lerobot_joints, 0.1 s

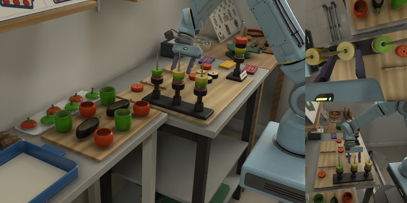R joints -3 30 -26 107 27 85 17, 526 -12 164, 1 61 -79, 100 -3 0, 50. Torso joints 465. Camera -20 1098 636, 45 -78 -45, -86 -51 2
{"j1.pos": -3.4, "j2.pos": 30.2, "j3.pos": -26.0, "j4.pos": 106.7, "j5.pos": 26.6, "j6.pos": 85.3, "j7.pos": 17.1, "grip.pos": 70, "t1.pos": 465.0}

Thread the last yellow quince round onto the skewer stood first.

{"j1.pos": 1.6, "j2.pos": 33.1, "j3.pos": -24.8, "j4.pos": 101.3, "j5.pos": 20.1, "j6.pos": 89.6, "j7.pos": 11.7, "grip.pos": 70, "t1.pos": 464.9}
